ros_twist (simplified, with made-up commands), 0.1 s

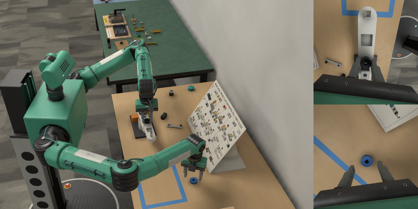R 705 -180 42, 0 1 -100, 96 -27 0, 60. L 471 80 164, 0 2 -100, -99 -13 0, 28. Base. Camera 607 -1343 1325, -5 80 -60, 100 5 -1

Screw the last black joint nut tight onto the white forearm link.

right_twist: {linear: {x: 0.000, y: 0.000, z: 0.000}, angular: {x: 0.00, y: 0.00, z: 0.00}}
right_gripper: {position: 0.060}
left_twist: {linear: {x: 0.000, y: 0.000, z: 0.000}, angular: {x: 0.03, y: 0.03, z: -2.09}}
left_gripper: {position: 0.000}
cmd_vel: {linear: {x: 0.000, y: 0.000}, angular: {z: 0.00}}
